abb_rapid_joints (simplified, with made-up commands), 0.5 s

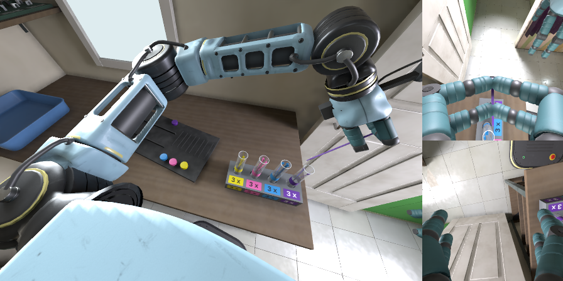R joints 24 125 -18 126 -58 80 110, 327 -386 250, 0 0 -100, 0 100 0, 112, tips 19 -66 131, 19 66 131, -19 66 131, -19 -66 131. L joints 98 10 -76 92 -83 61 -81, 427 -182 328, 10 -68 -72, -97 -24 9, 0, tips 19 6 109, 19 -7 110, -19 -5 109, -19 6 109. Torso joints 654. Base. Head 26 53. Camera 119 30 565, 53 26 -80, 44 -90 0
T_ROB_R: MoveAbsJ [24.0,125.1,-17.6,125.9,-58.1,79.9,110.1], v10, fine, tool0;
T_ROB_R: g_MoveTo 111.7;
T_ROB_R: Set_thumb [18.6,-65.8,131.2];
T_ROB_R: Set_index [18.6,65.7,131.2];
T_ROB_R: Set_middle [-18.6,65.7,131.2];
T_ROB_R: Set_ring [-18.6,-65.7,131.2];
T_ROB_L: MoveAbsJ [97.7,10.5,-76.0,92.0,-83.3,61.3,-80.6], v10, fine, tool0;
T_ROB_L: g_MoveTo 0.0;
T_ROB_L: Set_thumb [18.6,6.0,109.3];
T_ROB_L: Set_index [18.6,-6.9,109.6];
T_ROB_L: Set_middle [-18.6,-4.8,109.2];
T_ROB_L: Set_ring [-18.6,5.9,109.0];
Set_torso [653.9];
Set_base [0.0,0.0,0.0];
Set_head [26.0,53.4];

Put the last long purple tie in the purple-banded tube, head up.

T_ROB_R: MoveAbsJ [24.1,125.1,-17.6,125.8,-58.0,79.9,110.1], v10, fine, tool0;
T_ROB_L: MoveAbsJ [95.0,8.7,-79.2,94.3,-90.9,53.6,-80.7], v80, fine, tool0;
T_ROB_L: Set_thumb [18.6,1.1,105.0];
T_ROB_L: Set_index [18.6,2.1,103.3];
T_ROB_L: Set_middle [-18.6,3.8,103.0];
T_ROB_L: Set_ring [-18.6,-2.2,103.3];
Set_base [0.0,-0.2,0.0];
